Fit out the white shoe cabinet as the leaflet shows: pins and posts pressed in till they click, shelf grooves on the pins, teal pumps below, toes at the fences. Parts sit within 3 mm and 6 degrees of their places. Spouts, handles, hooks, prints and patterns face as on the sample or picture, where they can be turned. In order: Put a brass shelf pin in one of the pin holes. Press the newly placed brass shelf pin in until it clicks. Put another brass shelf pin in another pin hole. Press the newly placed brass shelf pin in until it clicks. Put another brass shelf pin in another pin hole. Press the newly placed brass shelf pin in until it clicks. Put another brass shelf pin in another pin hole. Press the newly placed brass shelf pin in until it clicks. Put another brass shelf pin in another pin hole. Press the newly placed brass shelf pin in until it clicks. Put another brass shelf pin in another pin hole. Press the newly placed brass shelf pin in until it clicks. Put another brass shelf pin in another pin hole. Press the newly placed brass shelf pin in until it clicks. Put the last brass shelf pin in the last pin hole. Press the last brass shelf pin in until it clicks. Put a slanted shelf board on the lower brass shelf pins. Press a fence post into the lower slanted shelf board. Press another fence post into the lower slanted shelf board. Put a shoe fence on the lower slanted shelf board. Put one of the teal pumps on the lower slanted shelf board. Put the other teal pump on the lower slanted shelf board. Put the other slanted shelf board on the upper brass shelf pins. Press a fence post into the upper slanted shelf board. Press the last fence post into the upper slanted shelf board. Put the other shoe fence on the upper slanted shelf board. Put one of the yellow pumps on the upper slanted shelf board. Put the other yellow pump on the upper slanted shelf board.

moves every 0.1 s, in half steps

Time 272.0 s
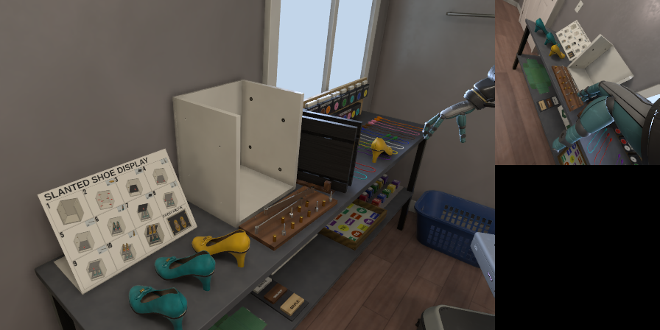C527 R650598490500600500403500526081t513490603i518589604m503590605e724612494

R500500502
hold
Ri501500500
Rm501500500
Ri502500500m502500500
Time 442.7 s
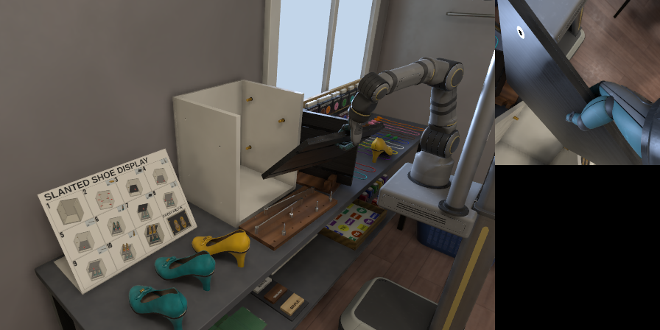C527 R574608507446554565534584459006t514530604i520550605m505549605e656559524

R457522490515472513500
R464514496513480511500
R470508503511484510500
R476502510
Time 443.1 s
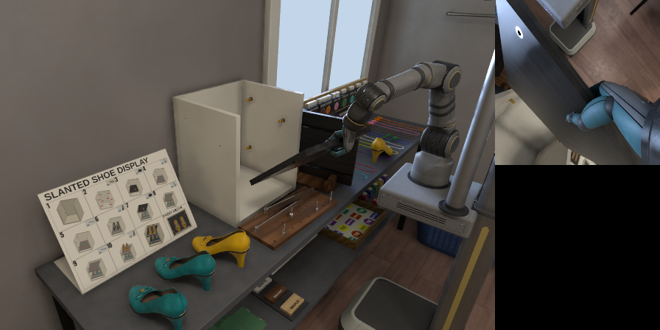C527 R567612505436547560535588468006t514530604i520550605m505549605e654560522

R480500513506494507500
R486496511
hold
R499494504
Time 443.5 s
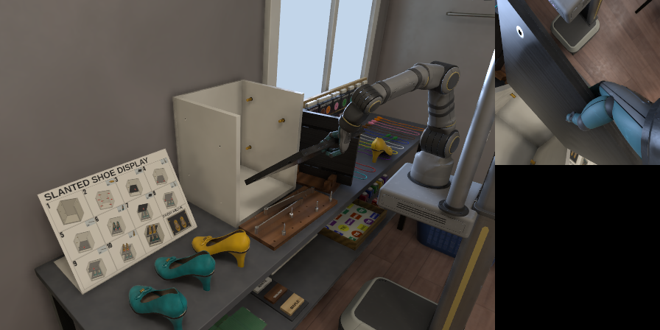C527 R564613506433546559535589470006t514530604i520550605m505549605e653560522

hold
R502494501505500505500
hold
R502494501506500507500
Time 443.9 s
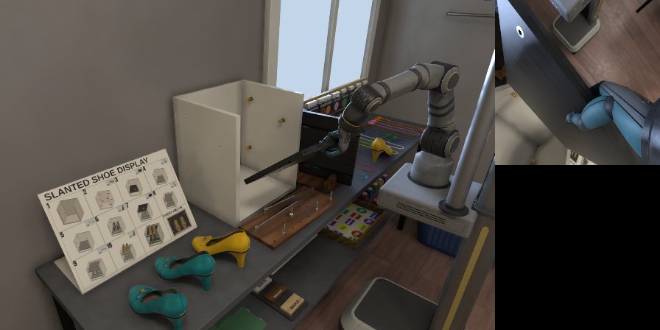C527 R564612506433545559534589471006t514530604i520550605m505549605e652560522

hold
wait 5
R503494503
hold
Rt505544465i496476486m498472479
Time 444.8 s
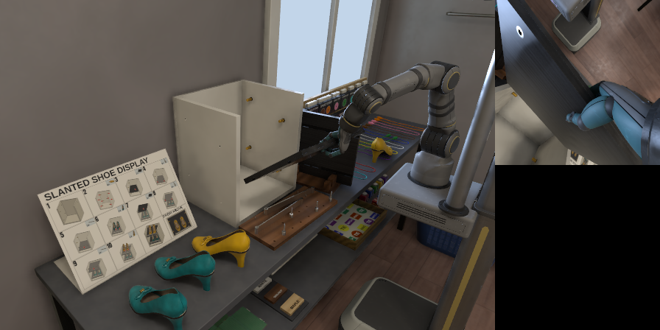C527 R564613506433544559533590471006t514530604i520550605m505549605e653560522

hold
hold
R502494501505496503500
R502494500506492501500
R500494500506490499500
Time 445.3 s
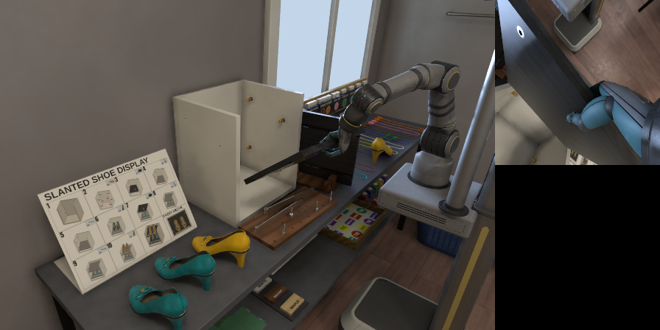C527 R564613506432544559534590472007t513531603i519550604m505549605e653560523

R500494500506488499500
R500494500506488499500
R502492500506488499500
hold
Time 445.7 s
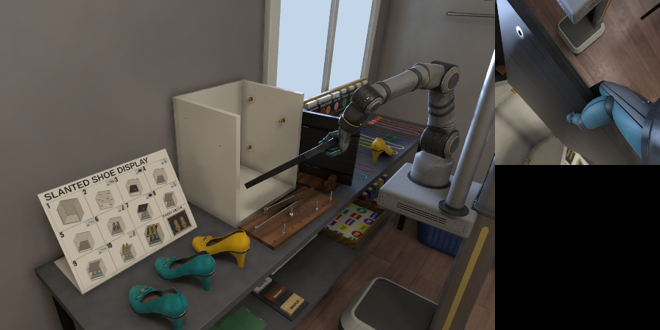C527 R564613506430545555539589475007t513531603i519550604m505549605e653560523

hold
R502494501t505544466i496475487m498471479
hold
hold
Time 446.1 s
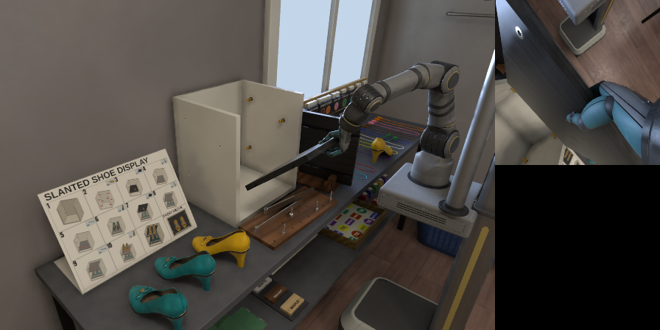C527 R564612506429546554540589477007t513531603i519550604m505550605e653560523

R502494501503502505500
R501492504501502506500
R496492509
R491492514501502506500
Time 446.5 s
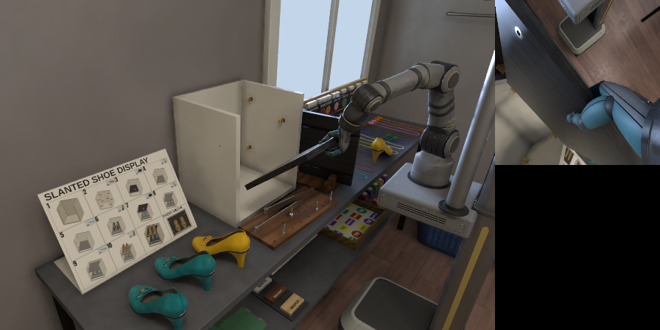C527 R563612506429546554539589476007t513531603i520550605m505550605e653560523

R483494523
R474494529
R462494538
R450494549
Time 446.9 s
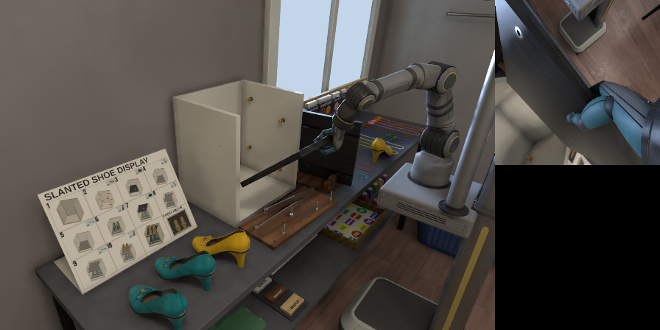C527 R559612510429546554539589475007t513531603i520550605m505550605e651561523

R432494563
R419494576
R411494584
R406494590
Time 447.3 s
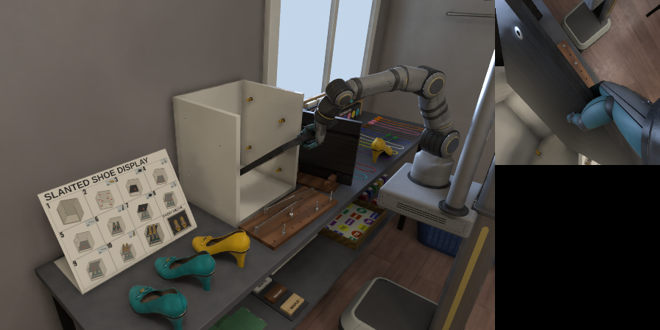C527 R546612522430546554539589475007t513531603i520550605m505550605e643565524

R404500590508500508500
R405512588511500514500
R410532582520500522500e445548501
R417550577525500529500e457540493
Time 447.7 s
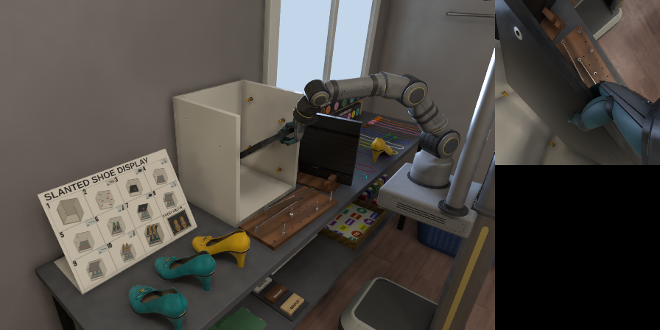C527 R531616535428540556534592479007t513531603i520550605m505550605e632572526

R431566563530498534500e469532483
R444576552531498538500t504543467e481526472
R456582541534498539500e485528462
R463586535534498539500e483538453
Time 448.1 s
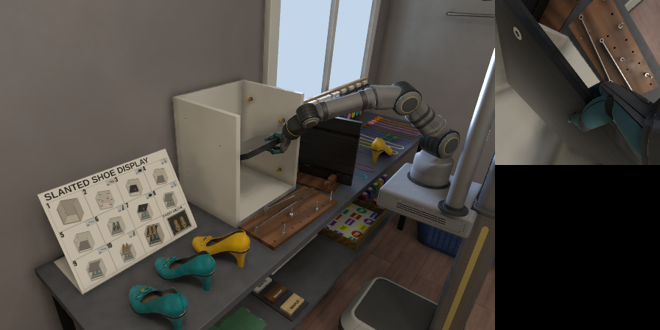C527 R521628544423518561518598494007t513531603i520550605m505550605e628578523

R466590532534500539500e479554443
R470594530531498538500e474570434
R478592521531498536500e478584425
R487584513529498534500e484590424
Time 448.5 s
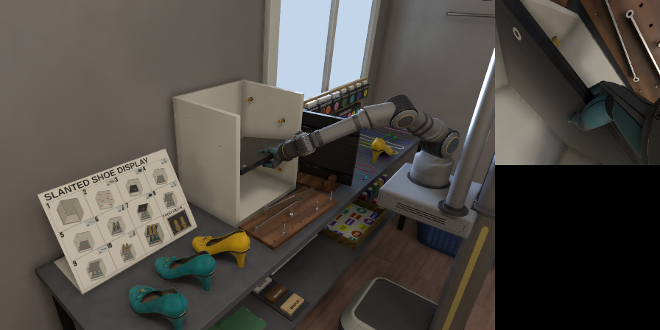C527 R516642548422495562501600509007t513531603i520550605m505550605e624587516

R493568506525498529500e490588429
R497554503520498524500e492582440
R497540505517500521500t505543468m498470478e495572454
R497532505514500517500e496564466
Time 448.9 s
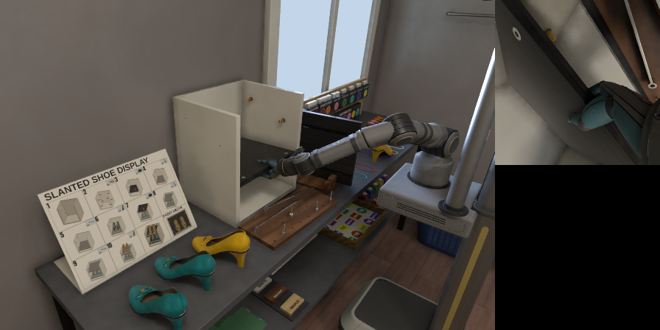C527 R515652549422482560491598518007t513531603i520550605m505550605e622598507

R499526504e497552476
R499524504e496546482
R499526504506500507500e495540489
R497528507e494540493
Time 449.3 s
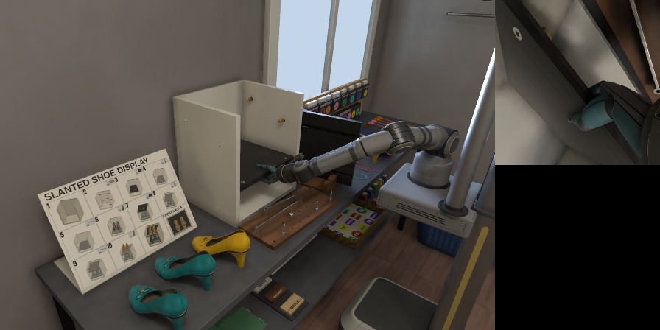C527 R515656549423479560488597520007t513531603i520550605m505550605e622604505

R496538507e491548496
R496548507e491554498
R496554507e488556503
R494558510e490554509
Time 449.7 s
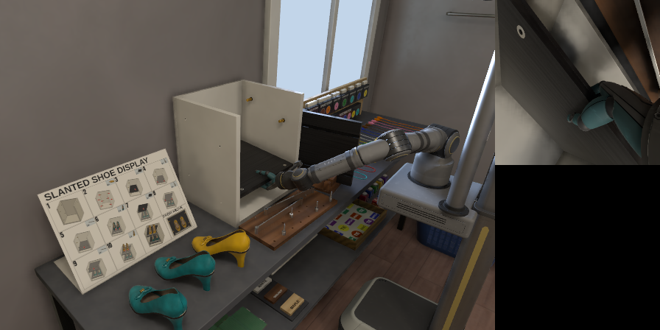C527 R514664550423476560487597521006t513531603i520549604m505549605e620611505

R494552510e490548511
R494544510e493538512
R496534509e493528512
R496526507e494520510
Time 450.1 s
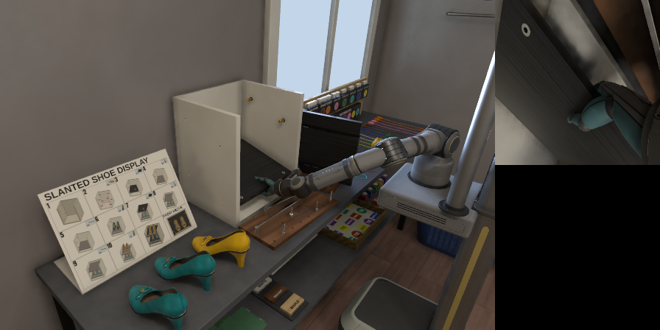C527 R513671551423475559485596522005t512531603i520549604m505548604e619618506

R497522507e494514510
R499518506e494508510
Re496502507
Rt506544467i496477488m498474481e497498507
